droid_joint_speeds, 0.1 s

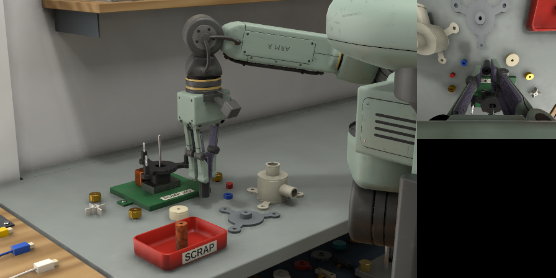R joints 63 108 -71 113 -66 100 -125, 637 -16 74, 0 0 -100, 0 100 0, 17. Torso joints 559. Camera -213 703 444, 73 -63 -27, -65 -76 -1

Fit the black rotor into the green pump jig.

[-0.35, 0.22, 0.05, -0.73, 0.08, 0.27, -0.25, 0.92, 0.000]
